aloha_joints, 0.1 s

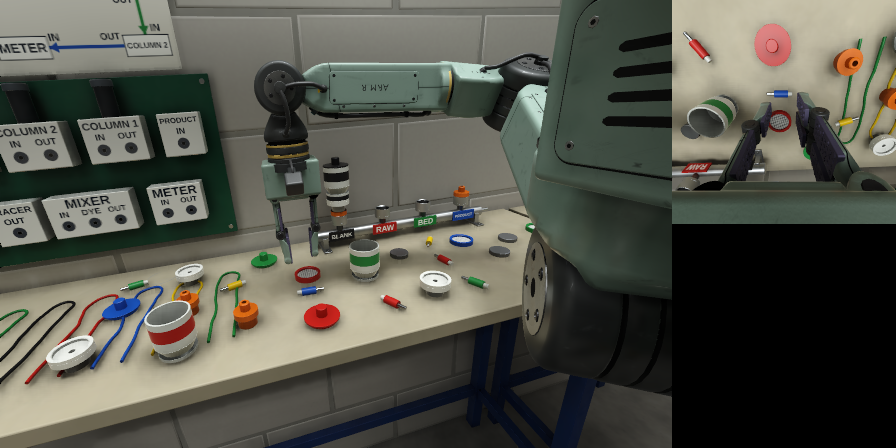R joints 38 110 -75 118 -66 93 -92, 588 170 99, 0 -1 -100, 9 100 -1, 32. Torso joints 614. Base. Camera 109 229 316, 91 -24 -35, -28 -96 -7
[0.665, 1.915, -1.317, 2.060, -1.154, 1.629, -1.603, 0.27, 0.614, 0.000, 0.000, 0.000]

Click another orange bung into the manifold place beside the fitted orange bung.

[0.525, 1.928, -1.351, 2.048, -1.158, 1.590, -1.520, 0.27, 0.614, 0.000, 0.000, 0.000]
